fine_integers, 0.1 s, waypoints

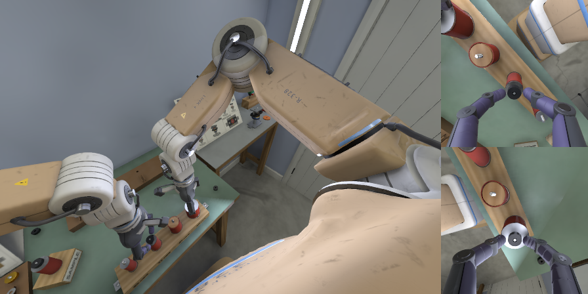R 341 -111 105, 0 0 -100, 95 -31 0, 26, tips 0 -22 146, 0 21 146. L 318 43 104, 0 1 -100, -85 53 0, 27, tips 0 22 146, 0 -21 146. Base. Camera 84 -50 610, 58 -44 -69, -60 -80 0
34051,-11140,10515,-25426,-18384,2,2626,0,-2184,14558,0,2102,14629,31787,4295,10415,-15234,27432,105,2661,0,2180,14589,0,-2140,14627,0,0,0

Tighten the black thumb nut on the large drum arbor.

34099,-11120,10519,-25514,-18199,-66,2595,0,-2192,14557,0,2112,14624,31793,4242,10450,-15173,27458,105,2596,0,2188,14588,0,-2073,14617,-20,-21,6
